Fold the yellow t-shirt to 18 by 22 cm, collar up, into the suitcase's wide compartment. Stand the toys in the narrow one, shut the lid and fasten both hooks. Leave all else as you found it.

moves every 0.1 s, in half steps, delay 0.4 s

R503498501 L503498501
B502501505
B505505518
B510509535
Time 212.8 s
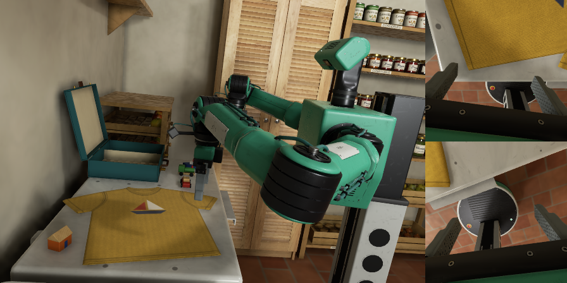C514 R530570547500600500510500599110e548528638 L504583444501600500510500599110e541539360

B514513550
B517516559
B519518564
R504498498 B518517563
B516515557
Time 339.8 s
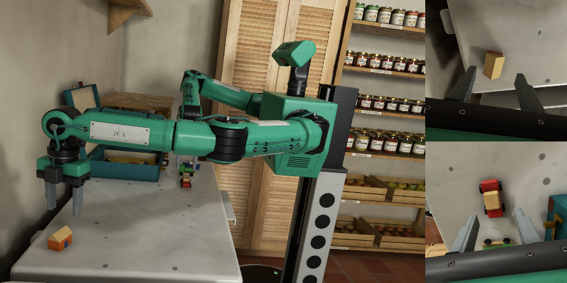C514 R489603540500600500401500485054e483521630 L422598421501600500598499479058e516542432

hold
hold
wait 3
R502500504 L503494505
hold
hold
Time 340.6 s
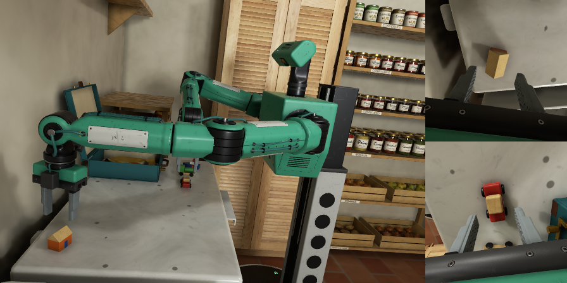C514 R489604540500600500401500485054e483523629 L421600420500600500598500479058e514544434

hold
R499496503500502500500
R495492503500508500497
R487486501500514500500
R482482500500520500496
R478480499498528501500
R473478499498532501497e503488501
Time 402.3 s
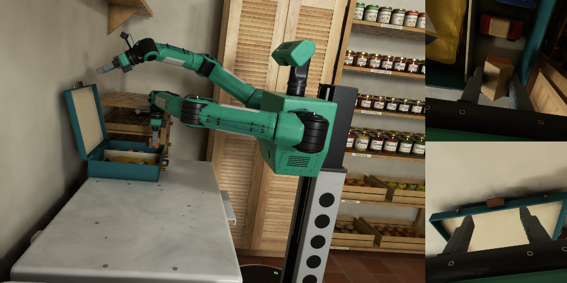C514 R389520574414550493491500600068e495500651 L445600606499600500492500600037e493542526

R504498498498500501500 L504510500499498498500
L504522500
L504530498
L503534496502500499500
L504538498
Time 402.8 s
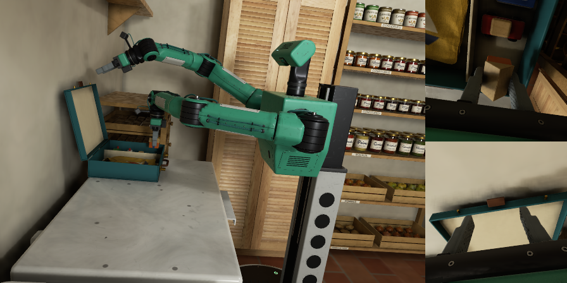C514 R389520574414550493491500600068e495500651 L445600606500600500492500600037e493542525

L504536498
L504530498
L504524498
L502512499e503504505
Re498502492
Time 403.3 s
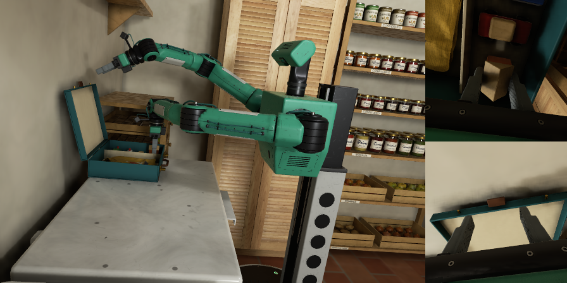C514 R389520574414550492491500600068e495500651 L445610606501600500492500600037e493547526

hold
L503496496
hold
L501500497
L502502499
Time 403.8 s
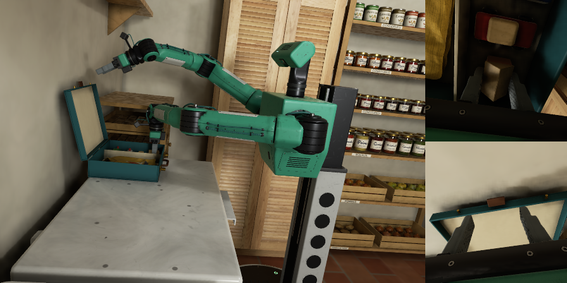C514 R389520574414550492491501600068e495501651 L445614606501600500492500600037e493550526

L504504498
L503504496
L503498496
hold
hold
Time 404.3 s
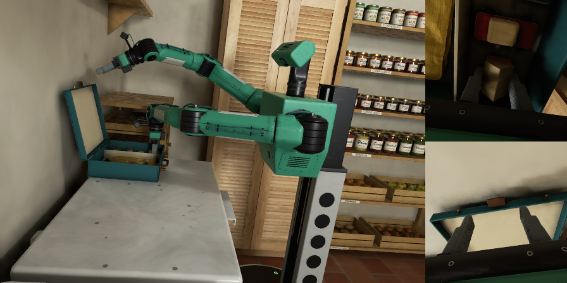C514 R389520574414550492491501600068e495500651 L445615606501600500492500600037e493550526

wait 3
L502496499500500500509
hold
hold
L503498496
hold
hold
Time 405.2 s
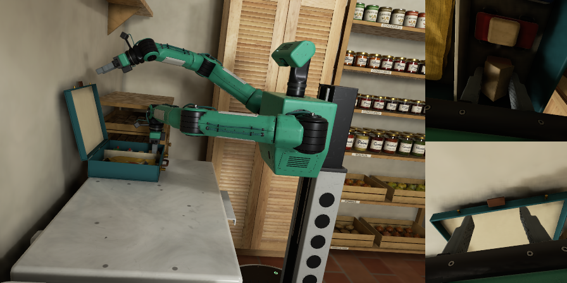C514 R389520574414550492491500600068e495500651 L445615606501600500492500600038e493550526

L504486498
L504472498
L504456498
L503442496
L507434490499500503500
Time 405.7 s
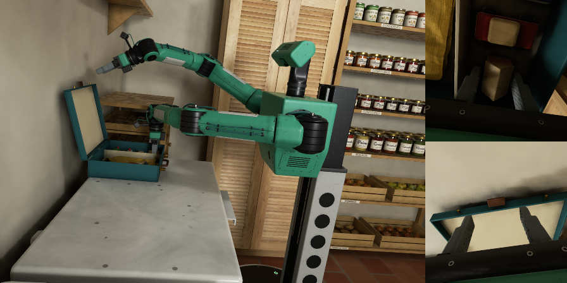C514 R389520574414550492491500600068e495500651 L445615606501600500492500600046e493550526

L512432479
L527438454e489460443
L542450430
L544470420501500502500
L541488419501500506500
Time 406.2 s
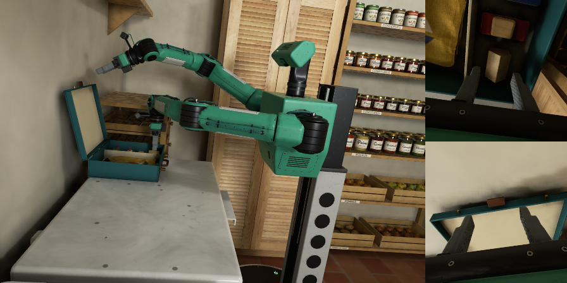C514 R389520574414550492491501600068e495500651 L446602605500600500492500600046e493544524

L542496421499500507500
L544496420499500507500e505488412
L542496416499500507500
L543498413499500507500
L543498412499500507500
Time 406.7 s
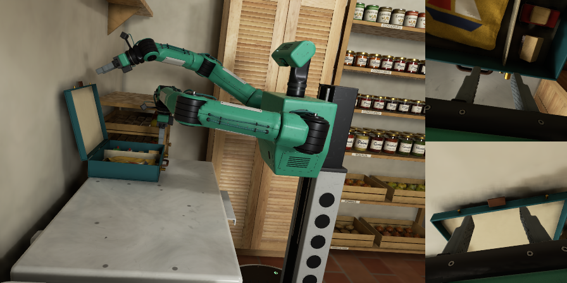C514 R389520574414550492491500600068e495500651 L455592588497600500492500600046e490536501

L542500410499500507500
L541500412499500507500e528494414
L541500412499500507500e533490416
L542498414498500510500
L538498416497500512500
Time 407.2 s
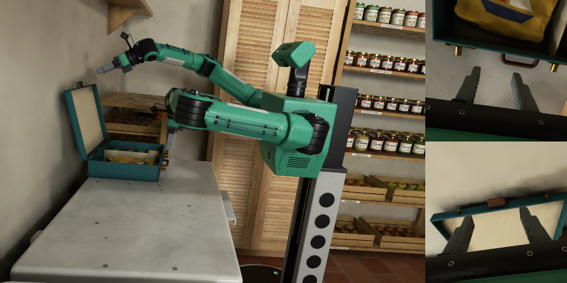C514 R389520574414550492491500600068e495500651 L467591562488599499492500600046e495533469

L534500418498500514500
L530500422499500516500
L526498433498500514500
L522498443499500512500
L516500459500500509500
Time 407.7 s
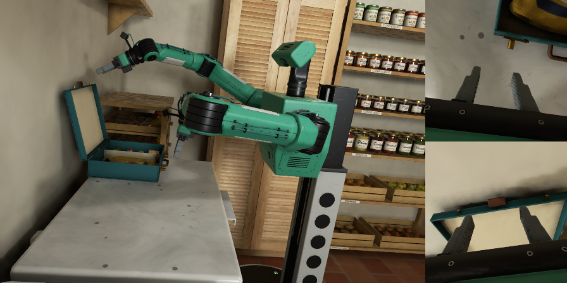C514 R389520574414550492491500600068e495500651 L478591539478597498492500600046e507532446

L511500477498500505500
L507500490e507492492
Le502492499
hold
hold
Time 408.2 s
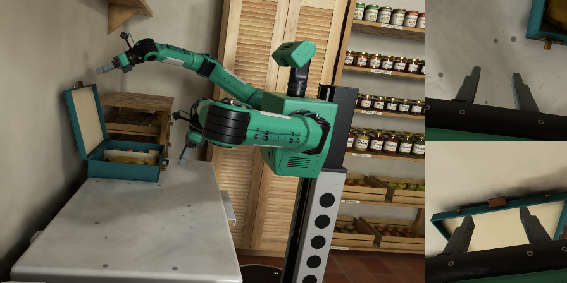C514 R389519574414550492491500600068e495500651 L484591523466594498492499600046e517533432

hold
hold
L501498502
L502498504
hold
hold
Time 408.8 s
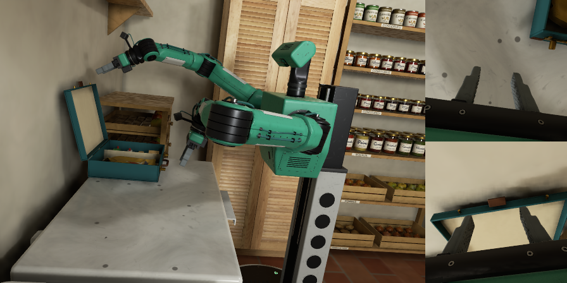C514 R389520574414550492491500600068e495500651 L484591522466594497492500600046e517532432

hold
R496504500
R487510500500500500497
R477518498
R470524497
R468526497
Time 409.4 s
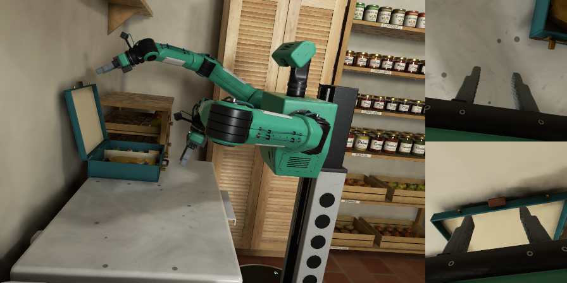C514 R389520574414550492491500600068e495500651 L484591522466594497492500600046e517532433

R469524499500500500497
R468522497
R468526497500500500497e483520468
R469524499
R471522498
